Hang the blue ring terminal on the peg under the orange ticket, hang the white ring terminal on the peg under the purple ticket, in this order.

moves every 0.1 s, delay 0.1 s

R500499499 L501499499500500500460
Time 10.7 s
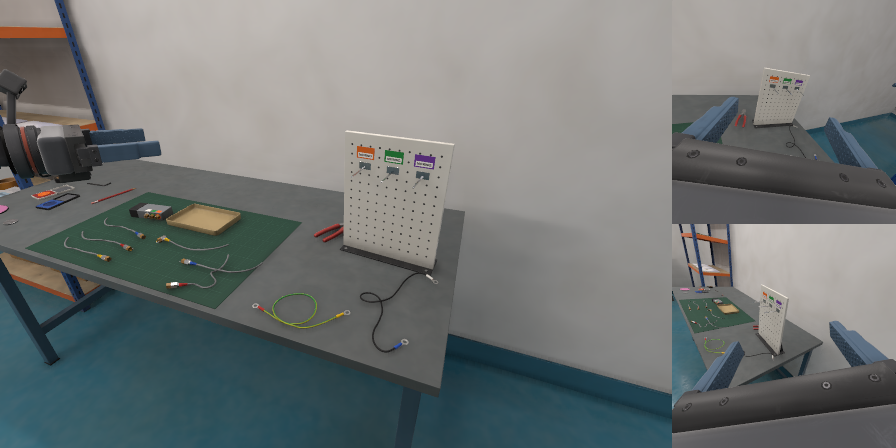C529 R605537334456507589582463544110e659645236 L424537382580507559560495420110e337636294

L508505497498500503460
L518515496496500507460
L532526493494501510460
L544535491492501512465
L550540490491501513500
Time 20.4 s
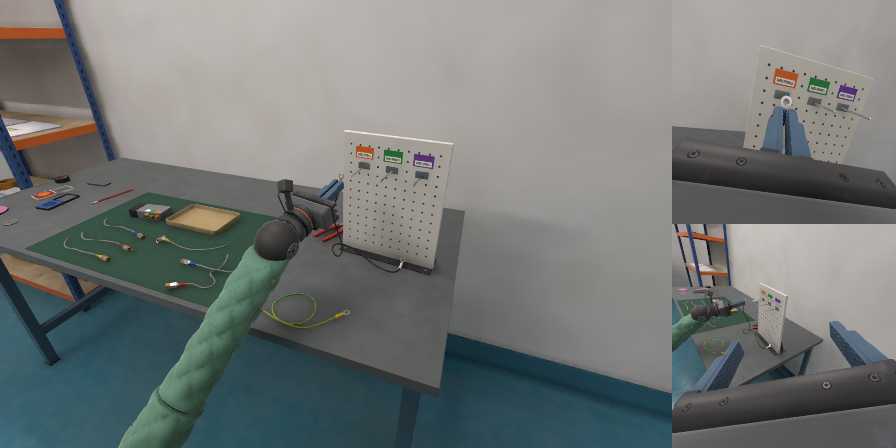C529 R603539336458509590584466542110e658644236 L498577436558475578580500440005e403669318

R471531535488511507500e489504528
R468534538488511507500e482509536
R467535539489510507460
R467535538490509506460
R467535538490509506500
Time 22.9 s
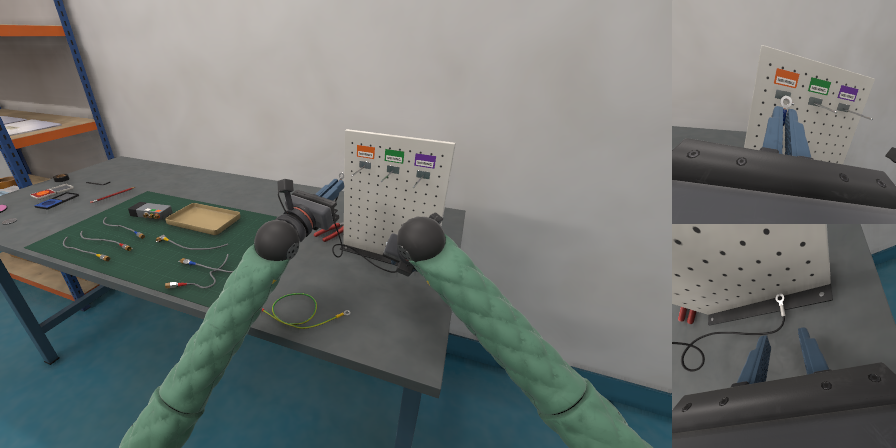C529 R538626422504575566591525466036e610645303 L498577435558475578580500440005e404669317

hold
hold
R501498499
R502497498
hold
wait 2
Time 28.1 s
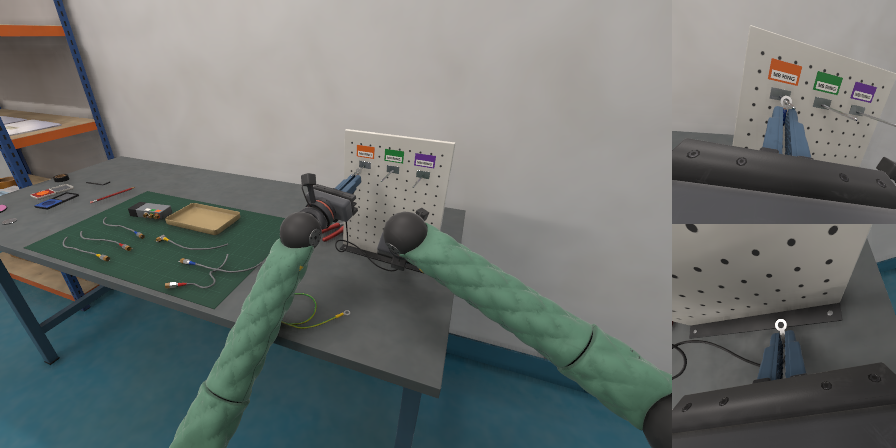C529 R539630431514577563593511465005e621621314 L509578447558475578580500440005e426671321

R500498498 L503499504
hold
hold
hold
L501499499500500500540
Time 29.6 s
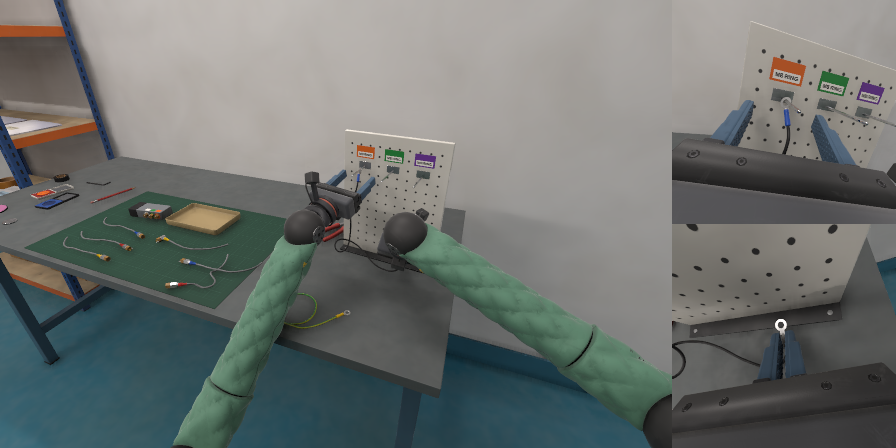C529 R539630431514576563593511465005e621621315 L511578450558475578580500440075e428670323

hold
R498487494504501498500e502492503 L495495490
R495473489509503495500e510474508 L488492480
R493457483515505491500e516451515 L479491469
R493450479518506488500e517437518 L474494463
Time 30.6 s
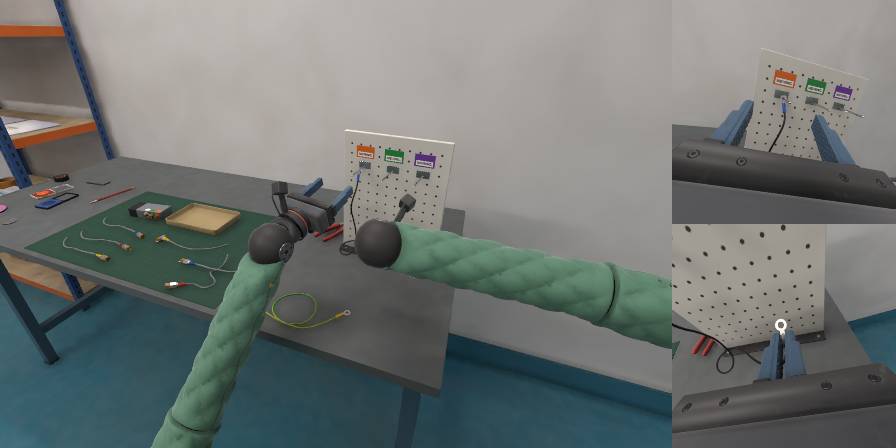C529 R535604420537543582590504457005e629585324 L495576431558475578580500440075e416676311

R499474491512504492500 L475498485
R500475492513505492500e480427512 L475497487e471497490
R501476493514505491500e470417512 L479498490
R502471495516506489500e461418511 L482498493
R502473495517506489500e454431509 L487499495
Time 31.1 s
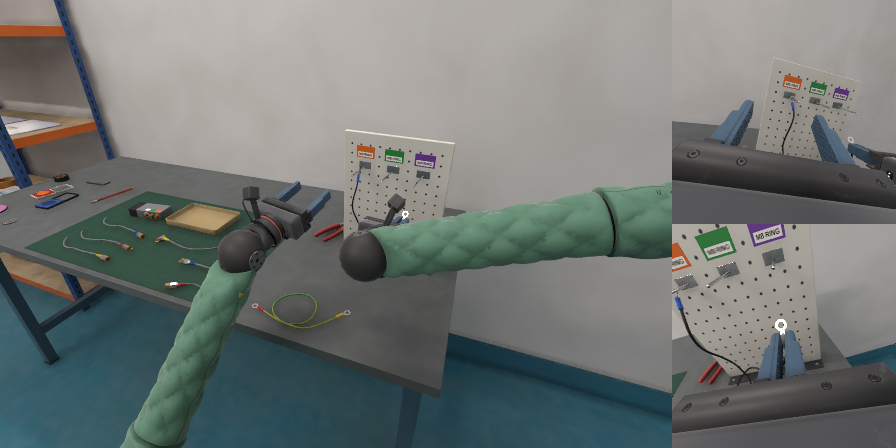C529 R534591417548514586587501451005e621544331 L483576424558475578580500440075e403676305

R504472498519507488500e444438509 L494499497
R505474500519507487500e443451508
R503479501516506490500e453470507
R502486500511504493500e468486505
R501494499e484498504
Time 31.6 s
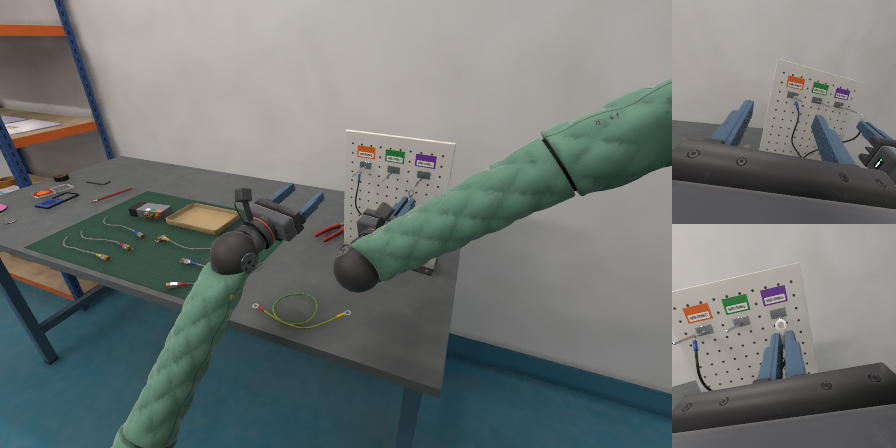C529 R536579417556476579582500442005e596512334 L480577424558475578580500441075e399676303

L502498498
hold
hold
L500498499
hold
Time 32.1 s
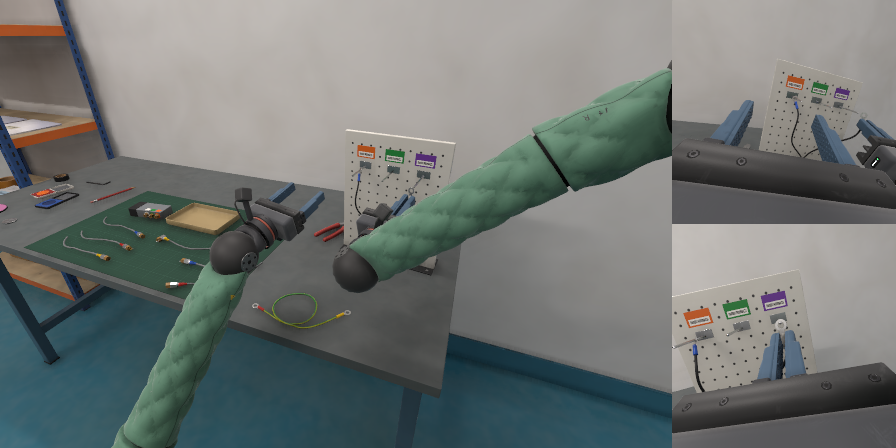C529 R536579417556474578581500442005e592510334 L480576424558475578580500440075e399676303

R500499499 L501497499
hold
R500499498
R500499498
hold
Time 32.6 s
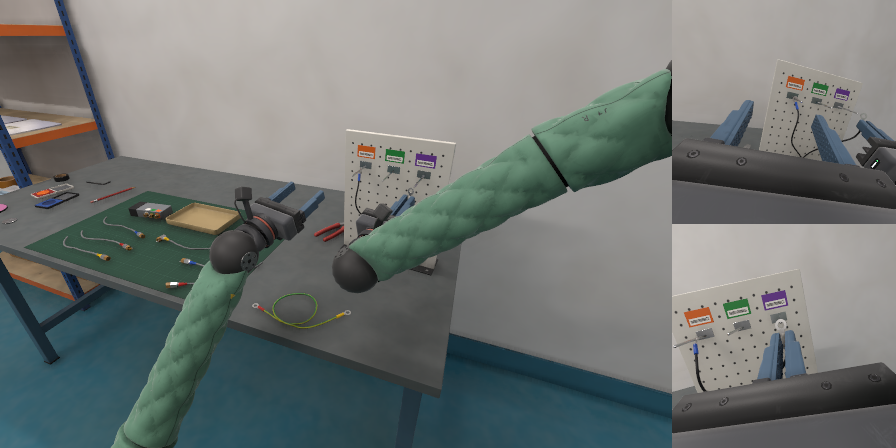C529 R536579417556474578581500441005e592510334 L480576424558475578580500440075e399676304

hold
R503498502e496502502
R505497506e493498501
R506497507e491496501
R506498506e491496501
R505498505e490497502
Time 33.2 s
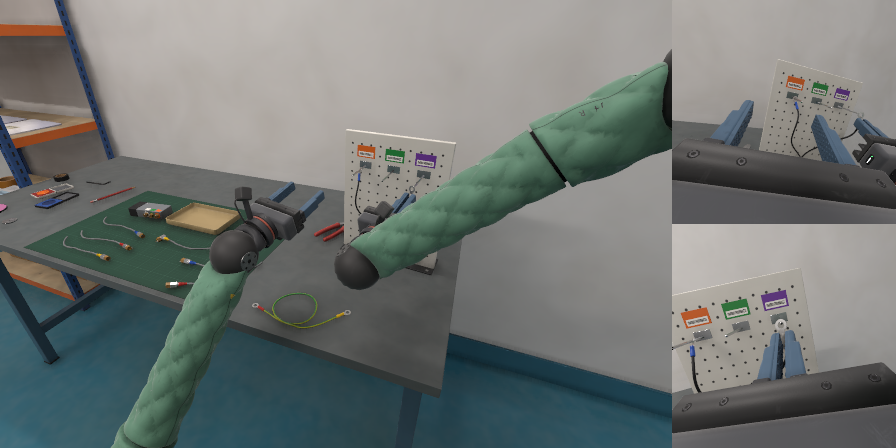C529 R537578419556473578581500441005e590508334 L480576424558475578580500440075e400676304

R504499505e489497502
R504498505e488498502
R505498507e488498502
R508498512e492503503
R511499518e498508504
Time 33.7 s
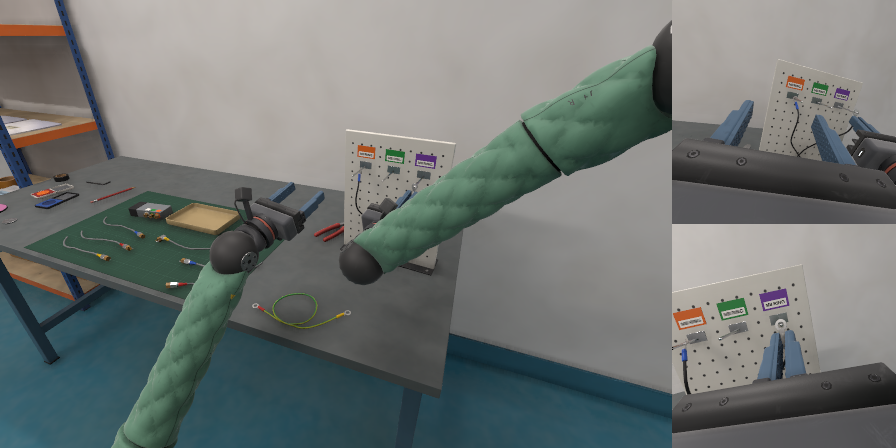C529 R540579423556473578581500441005e586504333 L480576424558475578580500440075e400676304

R512499520e501510504
R511499518
R507499511
R504499504
R502498500
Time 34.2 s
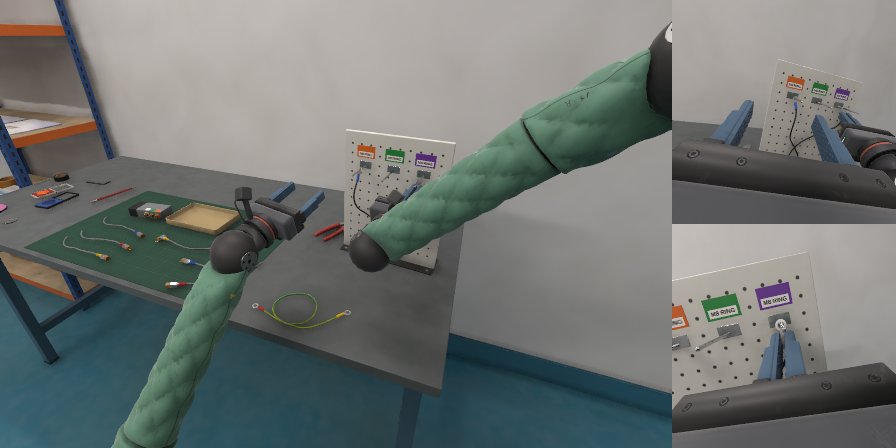C529 R544579432556474578581500441005e586505333 L480576424558475578580500440075e399676304

R501498499
hold
R501499499
hold
hold
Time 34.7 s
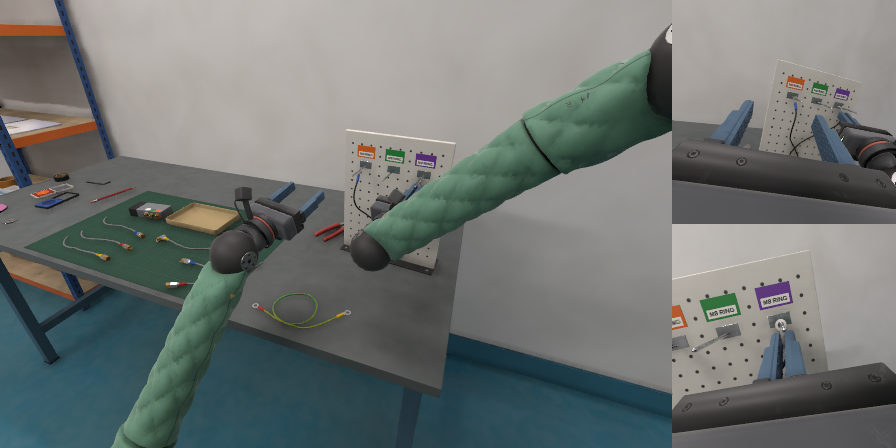C529 R545579433556474578581500442005e586505333 L480576424558475578580500440075e400676304

hold
R500498498501500500540
R500498499501500500540
R501499499500500500540
R501499499500500500540
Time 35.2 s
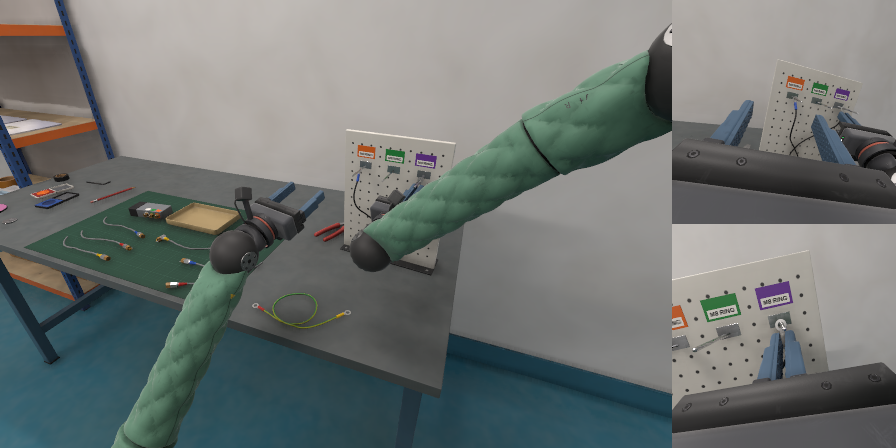C529 R545579433556473578581500442006e586505334 L480576424558475578580500440075e400676304

R501498498500500500540
R501498498500500500529
hold
hold
hold
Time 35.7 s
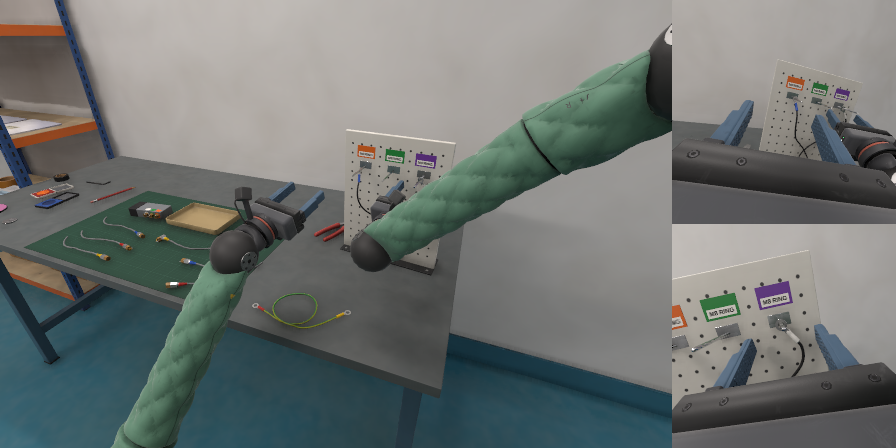C529 R545579433556473578581500442074e586505333 L480576424558475578580500440075e400676304

hold
hold
hold
R501497499
hold
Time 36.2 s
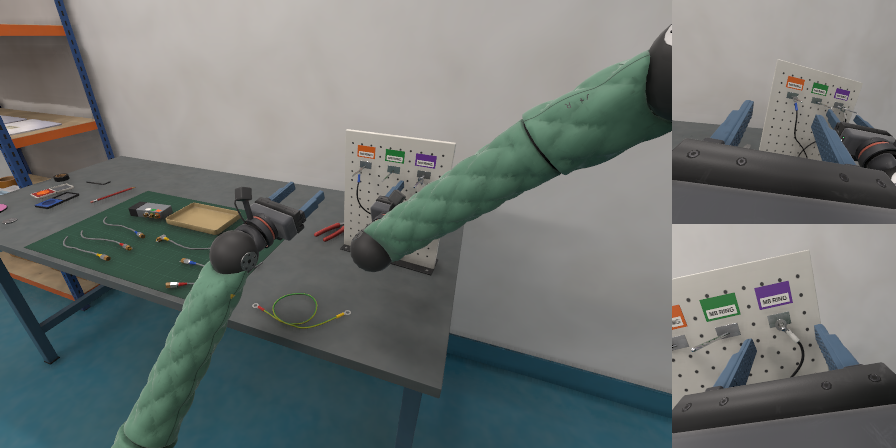C529 R545579433556473578581500442074e586505333 L480576424558475578580500440075e400676304

hold
hold
hold
R493495487
R485492475
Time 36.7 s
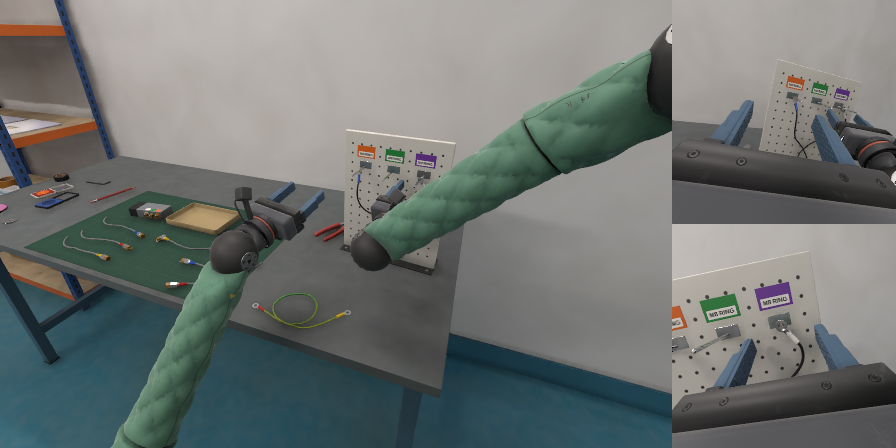C529 R545579433556473578581500442074e586505333 L480576424558475578580500440075e400676304

R476492463500500501500e488493500
R472495454498498501500e474481496
R478494447491493504500e491468485
R491493448484489507500e522467476
R501493462484489507500e534476477
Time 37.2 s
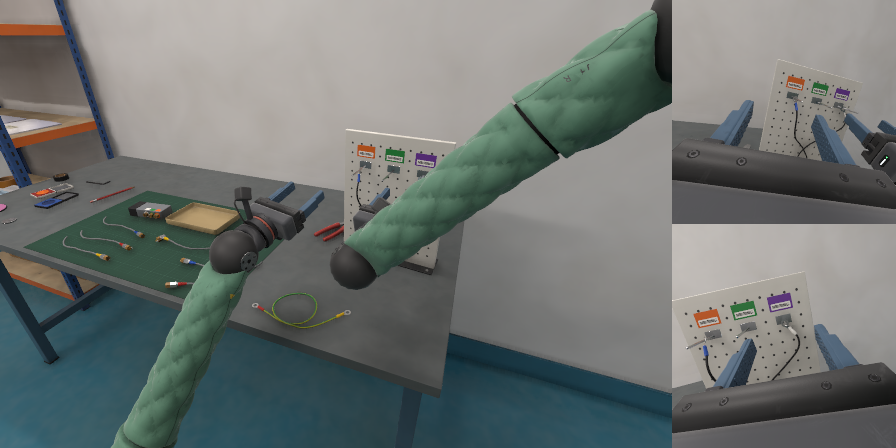C529 R534576413553479582584498446074e582494329 L480576424558475578580500440075e400675303

R504497479488492505500e527488484 L503498498
R501499492493496503500 L501500500
R499499498
hold
hold
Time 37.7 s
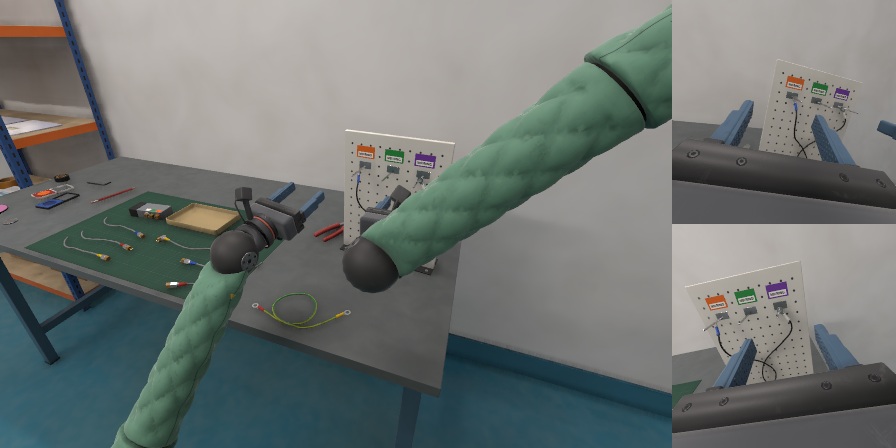C529 R533575403543499590590496457074e592486321 L480576424558475578580500440075e399676304

hold
hold
R502499498
R502499499
hold
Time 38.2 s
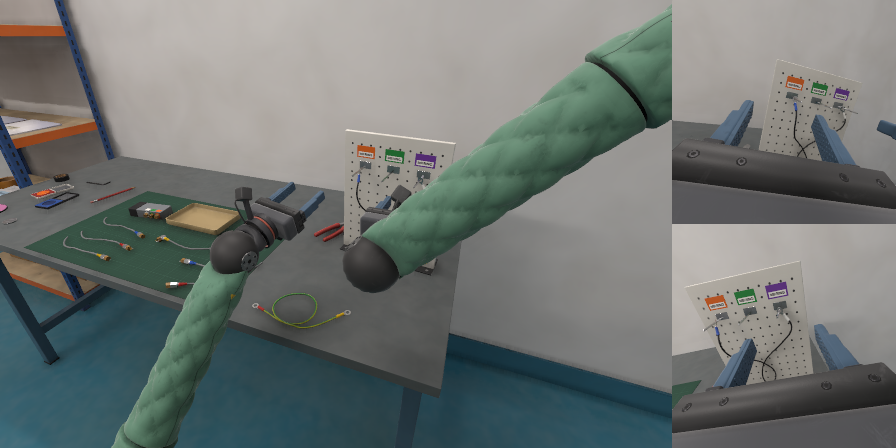C529 R533575403543499590590496457074e593486321 L480576424558475578580500440075e400676304

hold
R501498498
hold
hold
hold
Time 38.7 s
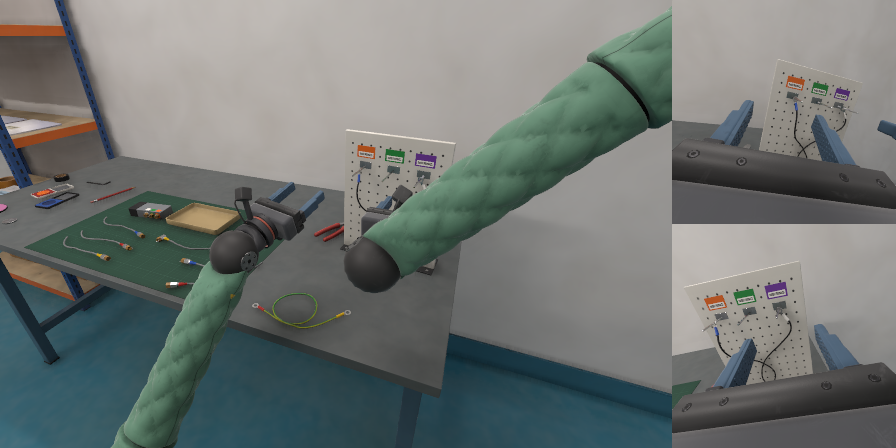C529 R534575403543499590590496457074e593486321 L480576424558475578580500440075e399676304

hold
hold
hold
hold
hold
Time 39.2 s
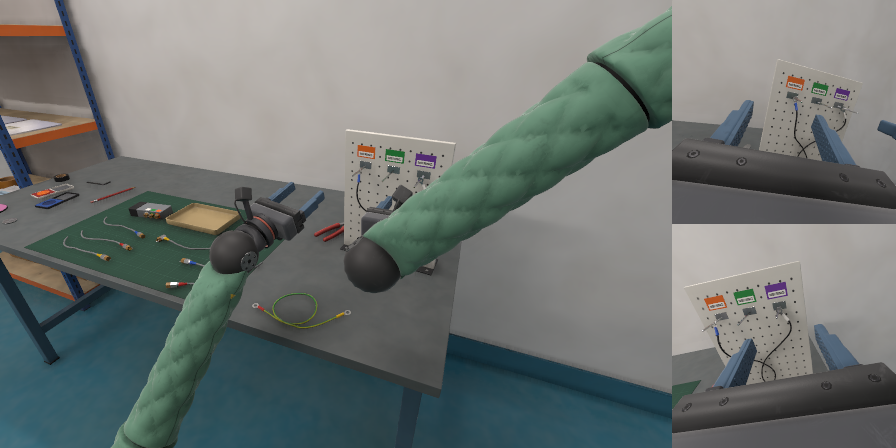C529 R534575403543499590590496457074e593486321 L480576424558475578580500440075e399676304

done
